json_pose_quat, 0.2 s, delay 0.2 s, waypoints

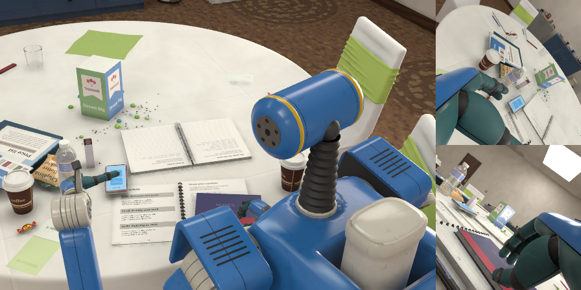R 464 -173 64, 61 8 -78, 79 0 62, 18, tips 15 30 124, 21 63 125, 4 63 125. L 529 248 361, 39 -90 -19, -80 -44 42, 96, tips 15 12 123, 21 -106 124, 4 -106 125. Base. Camera -530 678 1198, 67 -50 -55, -58 -81 3
{"right": {"position": [0.464, -0.173, 0.064], "rotation": [0.201, 0.659, 0.677, 0.259], "gripper": 0.018, "thumb": [0.015, 0.030, 0.124], "index": [0.021, 0.063, 0.125], "middle": [0.004, 0.063, 0.125]}, "left": {"position": [0.529, 0.248, 0.361], "rotation": [0.457, 0.722, -0.270, 0.445], "gripper": 0.096, "thumb": [0.015, 0.012, 0.123], "index": [0.021, -0.106, 0.124], "middle": [0.004, -0.106, 0.125]}, "base": [0.000, 0.000, 0.000]}

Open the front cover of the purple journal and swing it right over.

{"right": {"position": [0.473, -0.182, 0.046], "rotation": [0.198, 0.661, 0.676, 0.259], "thumb": [0.015, 0.031, 0.125], "index": [0.021, 0.063, 0.126]}, "left": {"position": [0.528, 0.247, 0.361], "rotation": [0.457, 0.721, -0.270, 0.445]}}
